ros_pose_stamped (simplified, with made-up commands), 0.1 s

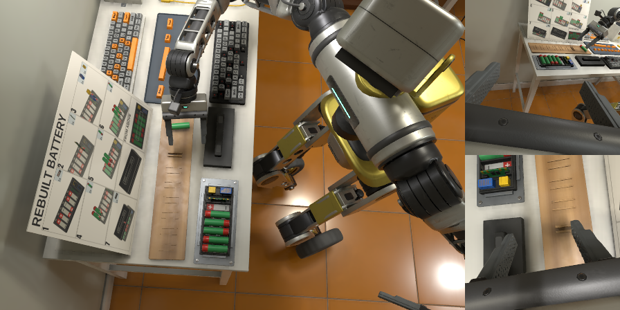R 398 -164 78, 19 54 -82, 94 -33 0, 75. L 224 407 238, 63 -72 -29, -74 -67 4, 110. Base. Camera 499 264 1059, -18 -32 -93, -92 40 4
right_pose: {position: {x: 0.3979, y: -0.1636, z: 0.0780}, orientation: {x: -0.777, y: -0.552, z: -0.247, w: 0.174}}
right_gripper: {position: 0.0749}
left_pose: {position: {x: 0.2243, y: 0.4072, z: 0.2385}, orientation: {x: 0.738, y: -0.313, z: 0.539, w: 0.258}}
left_gripper: {position: 0.1100}
base: {forward: 0.0000, left: 0.0000, turn_left: 0.000}

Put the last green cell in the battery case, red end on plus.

right_pose: {position: {x: 0.3983, y: -0.2164, z: 0.0750}, orientation: {x: -0.768, y: -0.565, z: -0.244, w: 0.178}}
left_pose: {position: {x: 0.2244, y: 0.4072, z: 0.2384}, orientation: {x: 0.738, y: -0.313, z: 0.539, w: 0.257}}
base: {forward: -0.0003, left: 0.0000, turn_left: 0.000}
